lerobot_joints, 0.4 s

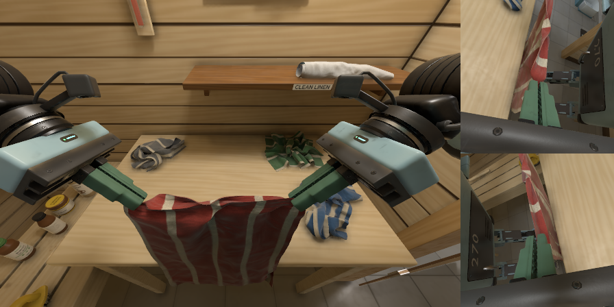R joints 121 57 -65 129 -51 70 -10, 341 -105 1059, -20 68 -71, 96 0 -27, 3. L joints 110 60 -52 128 -50 79 -12, 342 143 1059, -21 -68 -71, -96 1 28, 2. Torso joints 354. Base. Head 0 42. Camera 216 0 1262, 74 0 -67, 0 -100 0
{"right_j1.pos": 121.0, "right_j2.pos": 56.8, "right_j3.pos": -65.4, "right_j4.pos": 128.8, "right_j5.pos": -50.6, "right_j6.pos": 70.3, "right_j7.pos": -9.5, "right_grip.pos": 3, "left_j1.pos": 109.8, "left_j2.pos": 60.1, "left_j3.pos": -52.3, "left_j4.pos": 127.7, "left_j5.pos": -49.6, "left_j6.pos": 78.6, "left_j7.pos": -12.1, "left_grip.pos": 2, "t1.pos": 353.9, "forward.pos": 0.0, "left.pos": 0.0, "turn_left.pos": 0.0, "pan.pos": -0.1, "tilt.pos": 42.0}

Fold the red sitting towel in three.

{"right_j1.pos": 117.5, "right_j2.pos": 54.0, "right_j3.pos": -67.9, "right_j4.pos": 123.2, "right_j5.pos": -58.9, "right_j6.pos": 69.7, "right_j7.pos": -16.2, "right_grip.pos": 0, "left_j1.pos": 107.1, "left_j2.pos": 58.7, "left_j3.pos": -55.3, "left_j4.pos": 121.8, "left_j5.pos": -56.9, "left_j6.pos": 78.5, "left_j7.pos": -21.2, "left_grip.pos": 1, "t1.pos": 355.3, "forward.pos": 0.1, "left.pos": -0.1, "turn_left.pos": 0.0, "pan.pos": -0.2, "tilt.pos": 41.9}
